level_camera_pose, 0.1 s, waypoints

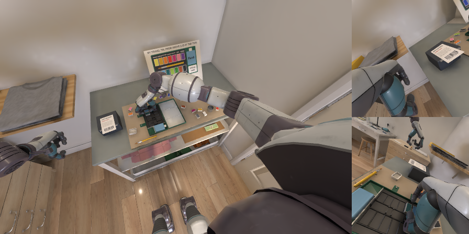R -195 703 507, 1 100 -8, -95 -1 -33, 16, tips 24 32 133, 25 84 135, 9 54 87. L -557 621 223, 0 100 -1, 38 -1 -92, 17, tips 24 -32 133, 26 -84 135, 8 -54 93. Camera 733, 0 83 55, 100 0 0
R451676377501600492405499467016t500500500i500500500m500500500 L361655306500600499538499408017t500500500i500500500m500500500

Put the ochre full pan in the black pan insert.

R468672378501600492400501502017i501501500m500500506 L361655306501600501538500407017m500500501
